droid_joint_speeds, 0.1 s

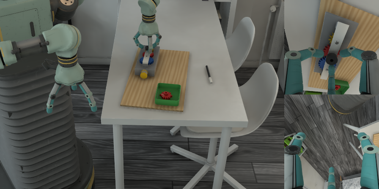R joints 102 9 -87 86 -118 117 129, 484 26 218, 0 0 -100, 0 100 0, 142, tips 0 -82 147, 71 41 147, -71 41 147. L joints 50 123 -80 124 -104 68 77, 150 565 82, 0 0 -100, -7 100 0, 45, tips 0 31 133, 26 -15 132, -26 -15 132. Torso joints 262. Camera 1494 -385 1030, -67 45 -59, 56 83 1

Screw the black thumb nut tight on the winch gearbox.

[0.00, 0.00, 0.00, 0.00, 0.00, 0.00, 0.00, 0.00, 0.000, 0.000, 0.000, 0.000, 0.000, 0.000, 0.000, 0.000, 0.000, 0.19, -0.02, -0.07, 0.00, -0.10, 0.17, 2.11, 0.68, 0.000, 0.000, 0.000, 0.000, 0.000, 0.000, 0.000, 0.000, 0.000, 0.000]
